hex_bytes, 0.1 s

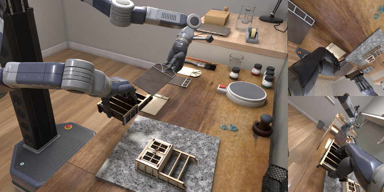R -62 428 613, 13 97 20, 52 -24 82, 61, tips 16 4 125, 21 80 125, 4 80 125, -13 80 122, -28 87 110. L 120 409 845, -57 13 -81, -7 -99 -12, 0, tips 16 -39 124, 20 -55 125, 4 -52 125, -13 -50 121, -27 -51 110. Camera 548, 3 54 84, 100 -5 0

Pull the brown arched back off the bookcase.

7B380580F81B7E28A98648008008008008008008008008008008008008008008007F78047A8800800800FFF8008008007FF80E7F9800800800800800800800800800
